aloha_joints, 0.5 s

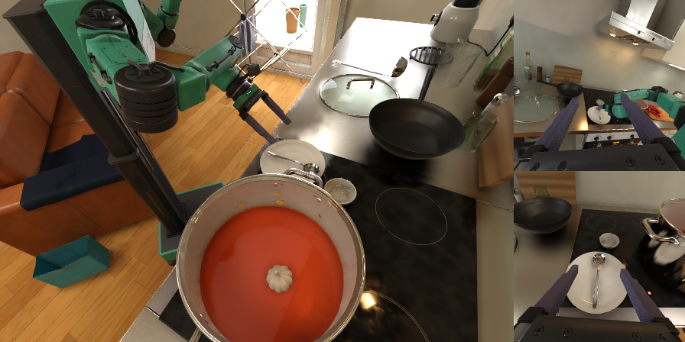R joints 77 76 -91 132 -153 97 106, 422 -335 131, 53 -60 -60, -75 -66 -1, 80. L joints 13 38 22 141 -80 70 9, 333 68 427, 47 -87 -13, -80 -48 37, 80. Torso joints 874. Camera 248 -823 575, 13 63 -77, 96 -28 -7
[0.221, 0.669, 0.392, 2.463, -1.397, 1.230, 0.150, 1.00, 1.340, 1.325, -1.588, 2.302, -2.667, 1.691, 1.852, 1.00, 0.874]

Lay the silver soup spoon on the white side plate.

[0.222, 0.670, 0.393, 2.462, -1.397, 1.230, 0.151, 1.00, 1.366, 1.329, -1.555, 2.335, -2.629, 1.740, 1.831, 1.00, 0.874]
